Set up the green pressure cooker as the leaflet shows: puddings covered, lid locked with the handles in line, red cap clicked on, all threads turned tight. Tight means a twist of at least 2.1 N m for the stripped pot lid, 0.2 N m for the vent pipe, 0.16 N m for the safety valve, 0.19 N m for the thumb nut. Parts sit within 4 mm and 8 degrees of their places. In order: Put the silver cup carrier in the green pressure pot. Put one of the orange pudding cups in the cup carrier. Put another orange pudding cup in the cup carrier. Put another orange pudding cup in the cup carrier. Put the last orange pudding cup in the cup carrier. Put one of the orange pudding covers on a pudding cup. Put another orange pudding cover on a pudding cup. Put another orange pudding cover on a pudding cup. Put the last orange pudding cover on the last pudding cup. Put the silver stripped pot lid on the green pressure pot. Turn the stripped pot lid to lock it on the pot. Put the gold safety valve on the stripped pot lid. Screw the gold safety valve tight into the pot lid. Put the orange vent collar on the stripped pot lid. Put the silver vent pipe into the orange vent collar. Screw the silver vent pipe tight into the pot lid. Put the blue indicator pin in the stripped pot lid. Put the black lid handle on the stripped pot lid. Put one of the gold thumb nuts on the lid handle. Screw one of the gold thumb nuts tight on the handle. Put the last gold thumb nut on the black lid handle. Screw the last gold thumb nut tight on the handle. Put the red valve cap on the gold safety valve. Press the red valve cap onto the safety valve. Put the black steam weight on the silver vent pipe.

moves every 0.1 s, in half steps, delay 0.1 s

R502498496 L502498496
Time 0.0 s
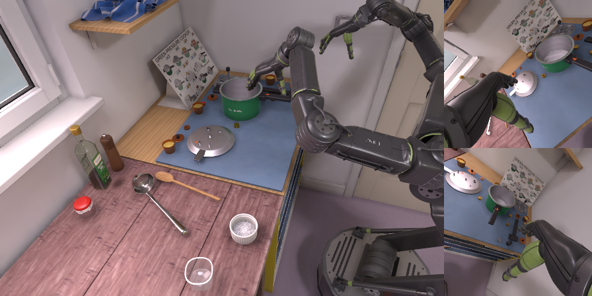C542 R604639531500600500416500555096t515488623i521606624m504606625r487607622l472604602e686626548 L530642476500600499584499445096t515512623i521394624m504394625r487393622l472396602e551624392

R501492498 L502492496
R501478498e498482499 L501478498e501482503
R502462496e498466499 L501462498e501466503
R502456496e497460501 L502456496e499460502
R500462496e499462502 L502464496e498464499
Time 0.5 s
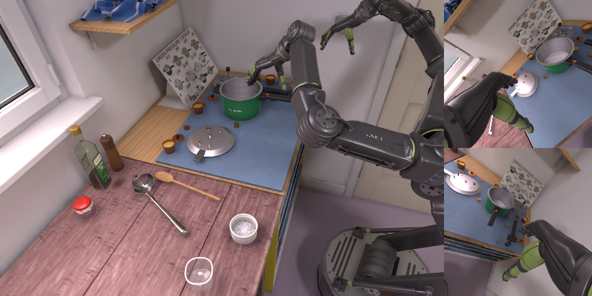C542 R604634531500600500416500555096t515488623i521606624m504606625r487607622l472604602e686623548 L530637476500600499584499445096t515512623i521394624m504394625r487393622l472396602e552620392

R499474497e500472500 L499476497e498474499
R501490498
hold
L504498497
hold
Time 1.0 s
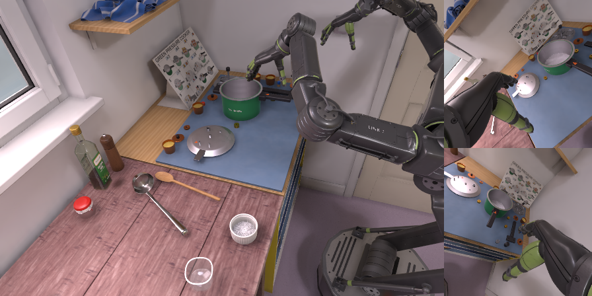C542 R604630531500600500417500555096t515488623i521606624m504606625r487607622l472604602e686617548 L530633476500600499584499445096t515512623i521394624m504394625r487393622l472396602e551614392

hold
hold
L503500499503500499500
L504504504504502497500
L505508509505504494500
L508510515509506491500e497508501
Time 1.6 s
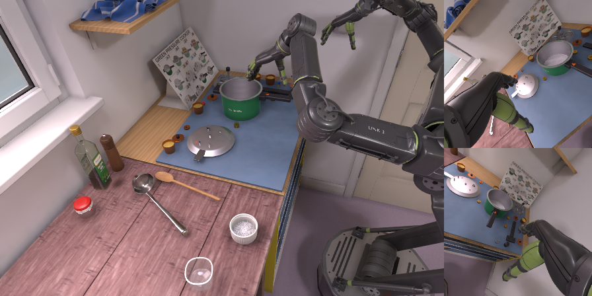C542 R604630531500600500417500555096t515488623i521606624m504606625r487607622l472604602e686617548 L530633477501600501583499445096t515512623i521394624m504394625r487393622l472396602e551615392

L511514519512508490500e496508498
L514518525513508487500e496512498
L517520529517508484500e496518500
L520520532520508481500e495522497
L521518535525510477500e494522499
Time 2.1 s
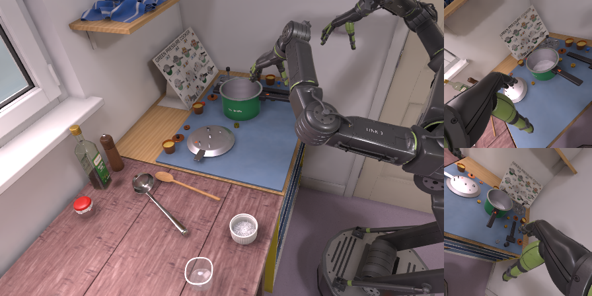C542 R604630531500600500417500555096t515488623i521606624m504606625r487607622l472604602e686617548 L534638484513598511579496439096t515512623i521394624m504394625r487393622l472396602e550618392

L522518537527508473500e494526499
L523516540529506472500e494530499
L526512542533506469500e494530499
L529502541538504463500e494532495
L536484540543500454500e494536495
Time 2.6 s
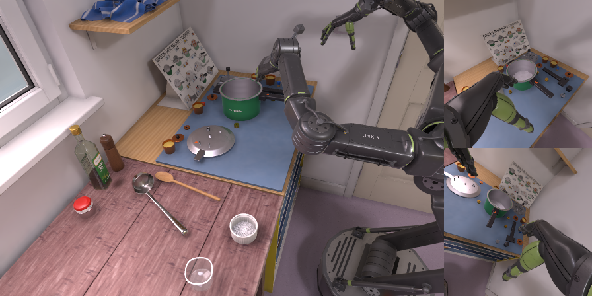C542 R604630531500600500417500555096t515488623i521606624m504606625r487607622l472604602e686617548 L541643496539586533573494432096t515512623i521394624m504394625r487393622l472396602e548625391

L545458536547498441500e495534493
L548428528549496428500e496530489
L543408517546494420500e497530492
L531394504544494415500e497532492
L510392494544494410500e496534489
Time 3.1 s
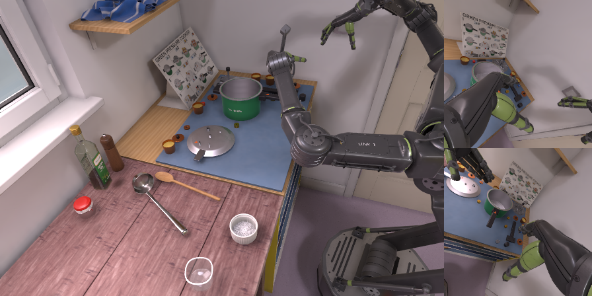C542 R604630531500600500417500555096t515488623i521606624m504606625r487607622l472604602e686617548 L554627507573530561568481429096t515512623i521394624m504394625r487393622l472396602e547633388

L485390481542492405500e498532486
L460400472541492400500e500538487
L441412462538494396500e500536491
L418426453535492392500e502538487
L406452451532494391500e503538486
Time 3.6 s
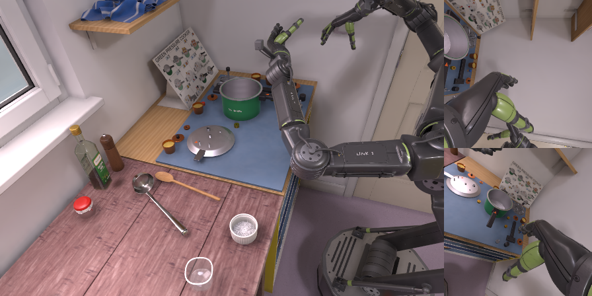C542 R604630531500600500417500555096t515488623i521606624m504606625r487607622l472604602e686617548 L546596502553441561543456421096t515512623i521394624m504394625r487393622l472396602e547641384

L413474459529500392500
L442492478523510395500
L475508501516520399500e503518517
L501520521512526403500
L515534532507528405500
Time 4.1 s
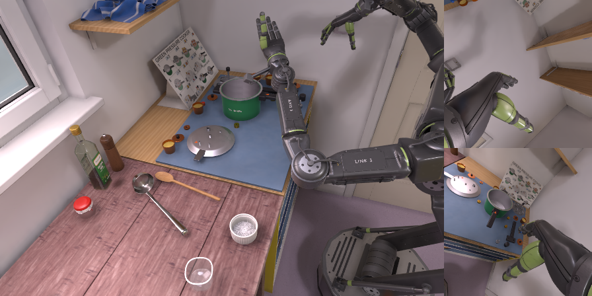C542 R604630531500600500416500555096t515488623i521606624m504606625r487607622l472604602e686617548 L524589495474415545491456411096t515512623i521394624m504394625r487393622l472396602e547648383

L525544535501528407500e504510529
L539554535496530409500e505514527
L555562534491532411500e504510524
L568566529485532412500e504508520
L561572512481528412500e504510511
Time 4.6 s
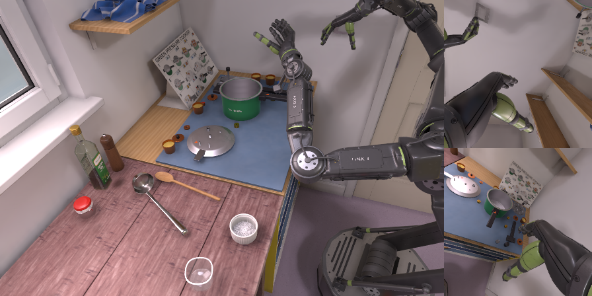C542 R604630531500600500417500555096t515488623i521606624m504606625r487607622l472604602e686617548 L531605505429463560440487421096t515512623i521394624m504394625r487393622l472396602e549652391

L505586467475512405500e501516476
L431602406474488398500e499522430
L392602358475472401500e501520398
L402594340477466406500e507516394
L431578341481466412500e514510404
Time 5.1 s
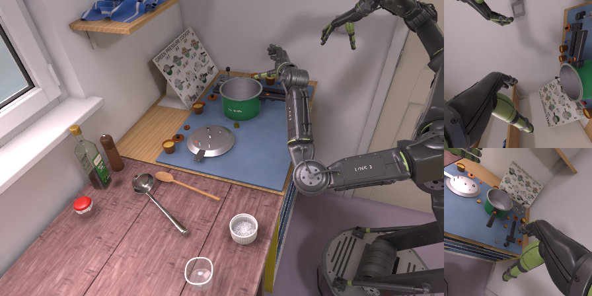C542 R604630531500600500417500555096t515488623i521606624m504606625r487607622l472604602e686617548 L525633490432543560447528420096t515512623i521394624m504394625r487393622l472396602e549657378

L460564346483468418500e519504407
L480550354483470425500e523498413
L497538362484472432500e525496421
L508524370486474437500e526486426
L516514381487476445500e526484433
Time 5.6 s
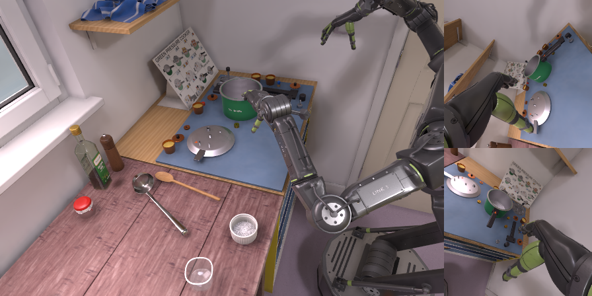C542 R604630531500600500416500555096t515488623i521606624m504606625r487607622l472604602e686617548 L516652448471590533499535406096t515512623i521394624m504394625r487393622l472396602e554658352

L524504393488478452500e527482442
L529498405488480456500e528484447
L530494417488482461500e523480458
L531490428490484466500e523484462
L530488439492486471500
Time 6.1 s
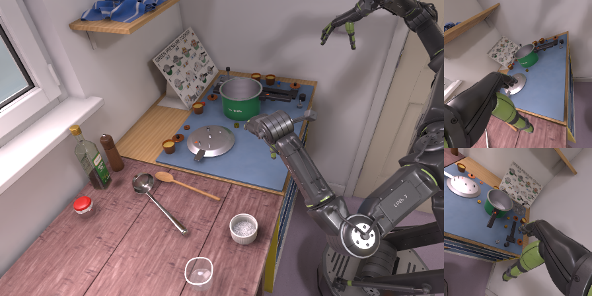C542 R604630531500600500416500555096t515488623i521606624m504606625r487607622l472604602e686617548 L523654418509597521531517407096t515512623i521394624m504394625r487393622l472396602e562653335

L528486447492490476500
L524486456492492480500
L520488468494492486500
L516490477496494489500e505498494
L512494484497498492500e504502496
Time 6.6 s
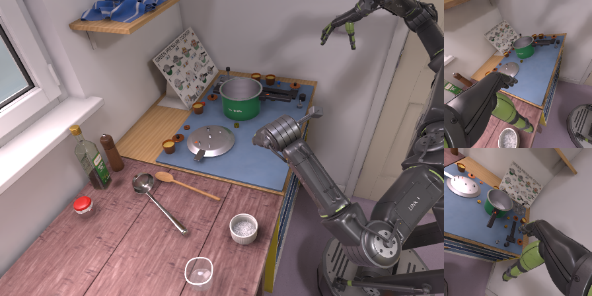C542 R604630531500600500416500555096t515488623i521606624m504606625r487607622l472604602e686617548 L531651405527595516543503410096t515512623i521394624m504394625r487393622l472396602e567648328

hold
hold
hold
hold
L504496500
L506494501
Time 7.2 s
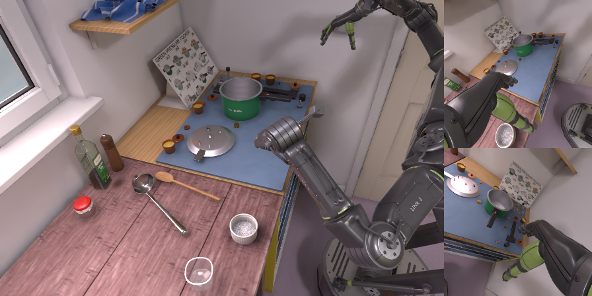C542 R604630531500600500416500555096t515488623i521606624m504606625r487607622l472604602e686617548 L532650403531594515544500410096t515512623i521394624m504394625r487393622l472396602e568648327

hold
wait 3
Li501500500r500507501l500501501
Li502500500m501500500r500533498l502518507
Li502500500m502500500r502561474l505549500
Lr502555453l507563474
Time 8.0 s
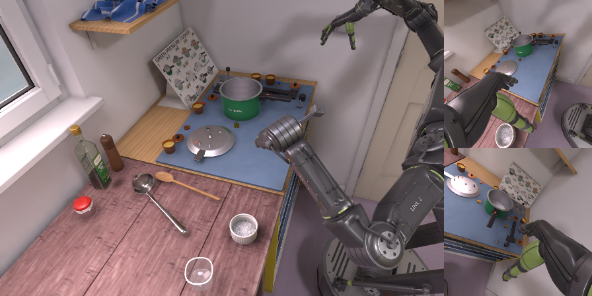C542 R604630531500600500417500555096t515488623i521606624m504606625r487607622l472604602e686617548 L532650403531594515544500410096t515512623i522395624m504394625r487404623l472400605e568647327

Lr504531452l505544454
Lr502506471l503515461
Lr500501491l501501482
Lr500500494l501500493
Ll501500496 B501500502
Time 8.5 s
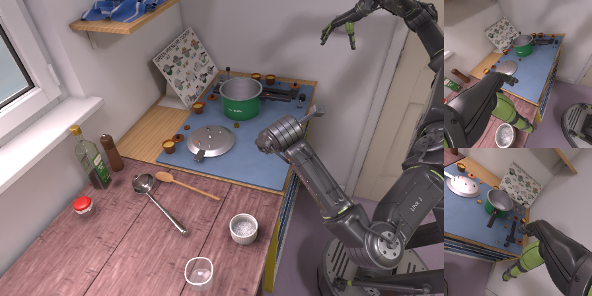C542 R604630531500600500417500555096t515488623i521606624m504606625r487607622l472604602e686617548 L532650403531594515544500410096t515512623i523394624m506394625r490459570l478461564e568647327

Lr500500498 B505498511
Lr500500499 B511496524
B517495536
B522494547
B527492557
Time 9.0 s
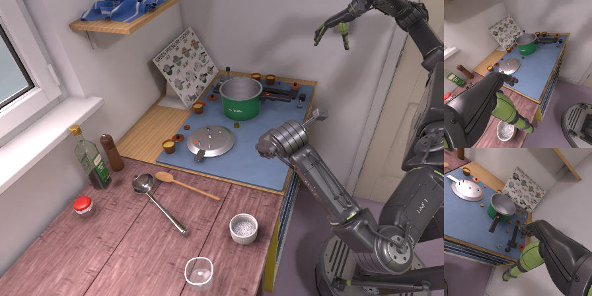C542 R594629529499600500413499549096t515488623i521606624m504606625r487607622l472604602e674617553 L532650397529594517550500413096t515512623i523394624m506394625r490460566l479461560e571648325

B531491565
B533491570
B534491573
B535491575
B534491573
